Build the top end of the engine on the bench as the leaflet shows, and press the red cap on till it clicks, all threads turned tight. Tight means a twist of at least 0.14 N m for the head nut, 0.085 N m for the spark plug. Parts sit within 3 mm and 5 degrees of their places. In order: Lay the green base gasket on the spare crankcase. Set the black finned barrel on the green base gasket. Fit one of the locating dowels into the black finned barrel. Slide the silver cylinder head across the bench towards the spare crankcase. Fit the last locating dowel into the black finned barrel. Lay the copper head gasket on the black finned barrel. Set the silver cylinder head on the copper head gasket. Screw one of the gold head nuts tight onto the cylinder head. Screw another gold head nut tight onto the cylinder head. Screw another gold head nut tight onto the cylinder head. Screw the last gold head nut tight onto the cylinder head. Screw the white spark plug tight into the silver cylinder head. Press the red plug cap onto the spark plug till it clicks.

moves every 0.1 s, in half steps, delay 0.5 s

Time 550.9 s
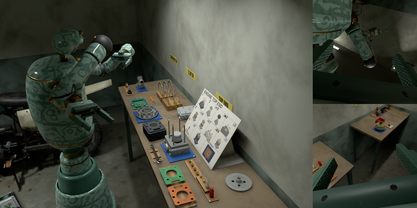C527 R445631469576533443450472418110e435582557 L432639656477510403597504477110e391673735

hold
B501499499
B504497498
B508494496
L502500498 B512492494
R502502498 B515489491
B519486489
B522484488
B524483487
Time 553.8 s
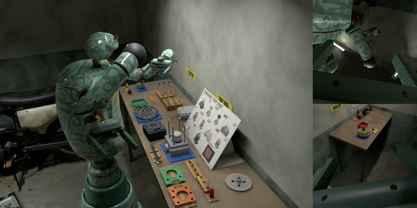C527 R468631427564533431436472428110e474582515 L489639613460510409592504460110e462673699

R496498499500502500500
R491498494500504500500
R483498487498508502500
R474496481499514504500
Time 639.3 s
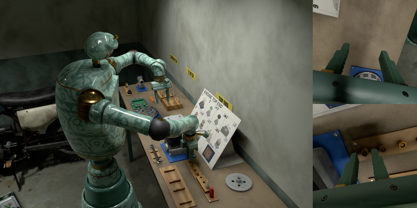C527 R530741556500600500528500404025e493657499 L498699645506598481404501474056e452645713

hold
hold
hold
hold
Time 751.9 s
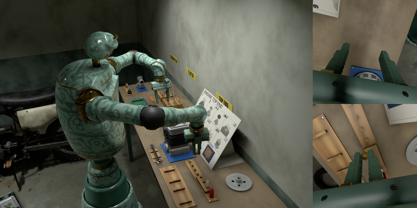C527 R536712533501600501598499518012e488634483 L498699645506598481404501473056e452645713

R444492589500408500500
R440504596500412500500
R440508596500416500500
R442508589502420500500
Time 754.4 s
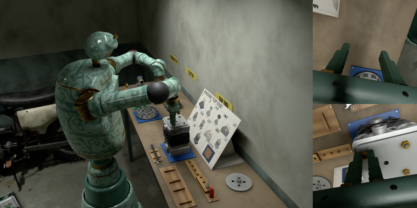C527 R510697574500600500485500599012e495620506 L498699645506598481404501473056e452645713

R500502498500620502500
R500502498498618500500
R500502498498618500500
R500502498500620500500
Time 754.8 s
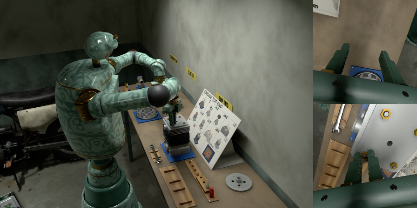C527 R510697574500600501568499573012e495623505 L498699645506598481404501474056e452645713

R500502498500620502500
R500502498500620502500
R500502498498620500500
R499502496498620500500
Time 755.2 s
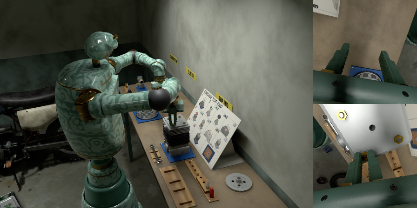C527 R510697574500600501600500493012e495626504 L498699645506598481404501474056e452645713

R499502496500620502500
R499502496500620502500
R499502496498618500500
R499502496498618500500
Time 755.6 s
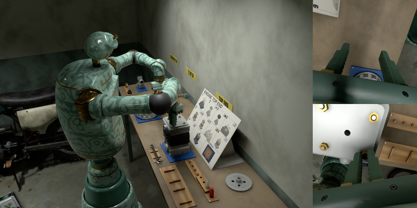C527 R510697574500600501556501417012e496630503 L498699645506598481404501474056e452645713

R499502496498620502500
R499502496498620502500
R499502496498620500500
R499502496498604500512
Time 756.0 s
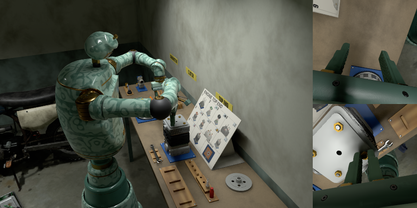C527 R510697574500600501460501408012e496637502 L498699645506598481404501473056e452645713

R499502496500520502500
R500502498500432500500
R500498500500392500500
R498498500500382500500
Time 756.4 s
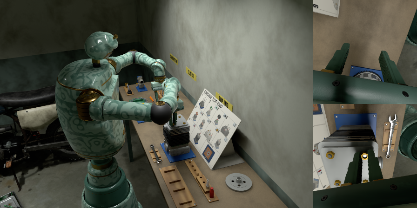C527 R510697574500600501407500463012e496641502 L498699645506598481404501473056e452645713

R498498500500382500500
R498498500500382500500
R500498500502382500500
R500498498502382500500
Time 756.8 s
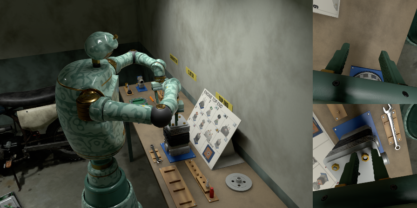C527 R510698574500600501402500479024e496642502 L498699644506598481404501474056e452645713

R498500498500382500500
R498500500500382500500
R500498500502384500500
R500498500502384500500
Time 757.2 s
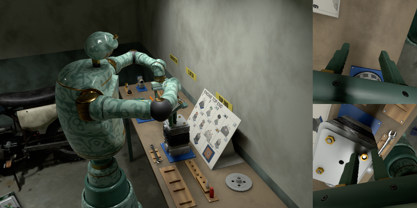C527 R510698574500600500466500406024e496634502 L498699645506598481404501474056e452645713

R500498500502382500500
R498500500500382500500
R498498500500382498500
R500498500502382498496
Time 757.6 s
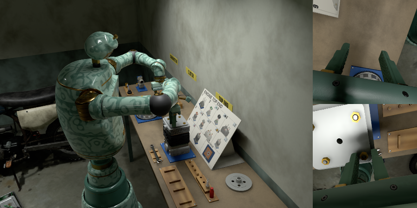C527 R510698574499600500542500409024e496630503 L498699645506598481404501474056e452645713

R500498500502382500500
R500500500500382500500
R500500500500382500500
R498498500500382500500
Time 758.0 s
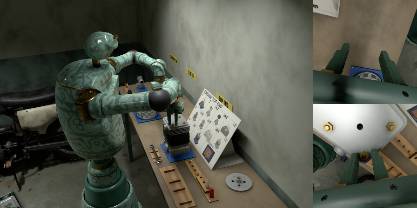C527 R510698574499600500597501476024e496626504 L498699645506598481404501474056e452645713

R498498498500382500500
R498500498500382500500
R500500500502382500500
R500498500500392500500
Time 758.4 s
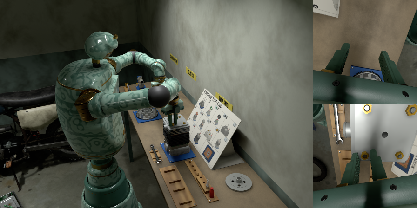C527 R510698574500600501579500561020e495622505 L498699645506598481404501474056e452645713

R500498500500432500500
hold
hold
hold
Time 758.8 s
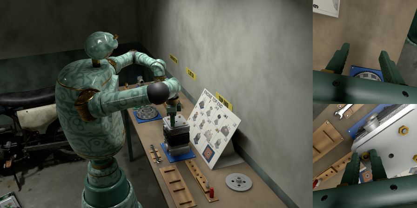C527 R510698574500600500501500600020e495619506 L498699645506598481404501474056e452645713

R498500500500550500480
R498500500500600500487
R500500498498616500500
R500500498498618500500
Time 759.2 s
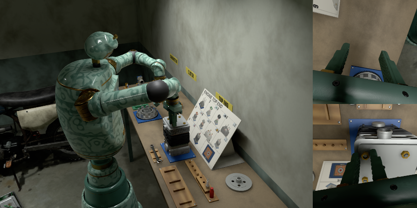C527 R510698574499600501451499587020e494618507 L498699645506598481404501474056e452645713

R500500498500618500500
R500500498500618500500
R500500498500618500500
R500500498500618500500
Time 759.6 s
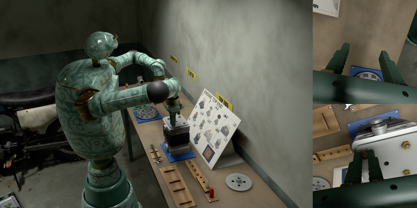C527 R510698574500600501485499599012e494619506 L498699645506598481404501473056e452645713

R500500498500618502500e503520493
R500500498498618502500
R500500498498618500500
R500500498500618500500
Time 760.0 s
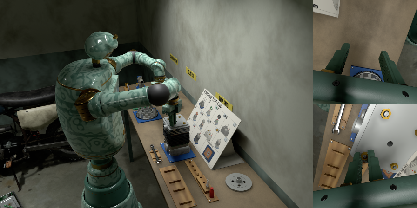C527 R510698574500600501568500573012e495622505 L498699645506598481404501474056e452645713

R500500498500618500500
R500500498498618500500
R500500498498618500500e501524496
R500500498498618500500
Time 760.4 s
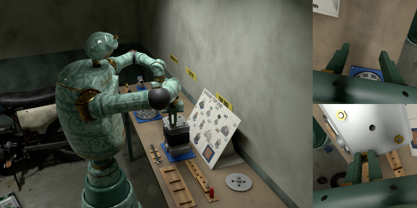C527 R510698574499600501600501492012e495625504 L498699645506598481404501473056e452645713

R500500498500618500500
R499500496500618500500
R499500496498618502500
R499500496498618502500
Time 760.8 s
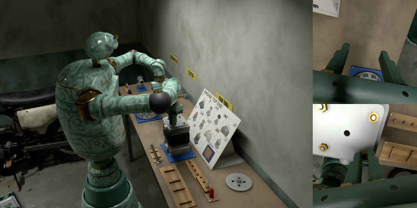C527 R510698574500600501546501411012e496631503 L498699645506598481404501474056e452645713

R499500496498616500500
R499500496498616500500
R499500496498618500500
R499500496498602500512
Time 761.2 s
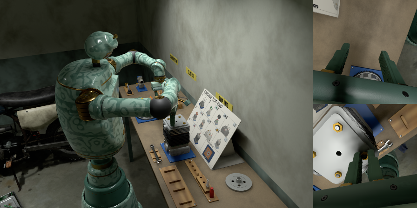C527 R510698574500600501470501405012e496635502 L498699645506598481404501473056e452644713

R499500496500518500500
R500500498500428500500
R498500500500390500500
R498498502500382500500
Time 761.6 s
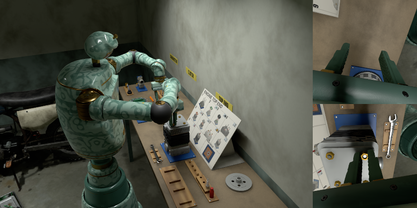C527 R510698574500600501403500475012e496642502 L498699645506598481404501473056e452644713

R500498500500382500500
R500498500502382500500
R498498500502382500500
R498498500502382500500
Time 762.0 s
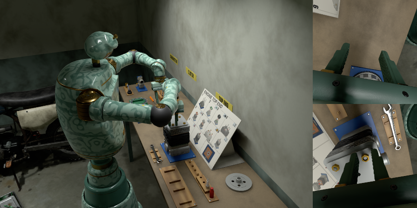C527 R510698574500600501402500479024e496642502 L498699644506598481404501474056e452644713

R500500500500382498500
R500500500500382498500
R500498500502382500500
R500498500502382500500
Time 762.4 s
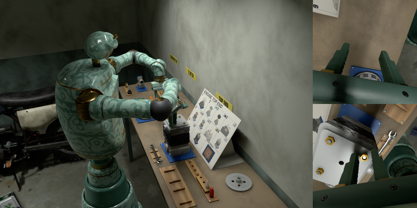C527 R510698574500600501465500406024e496634502 L498699645506598481404501474056e452644713

R500498500500384500500
R498498500500382500500
R498500500500382500500
R498498500502382500496
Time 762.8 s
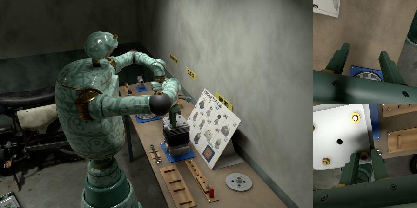C527 R510698574500600500542500409024e496630503 L498699645506598481404501474056e452644713

R500498500502382500500
R500498498500382500500
R500500498500384498500
R498500500502382500500
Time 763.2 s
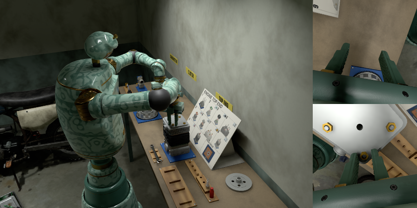C527 R510698574500600500599500488024e495625505 L498699645506598481404501474056e452644713

R498498500500382500500
R500498500500382500500
R500500500500382500500
R500500500500390500500
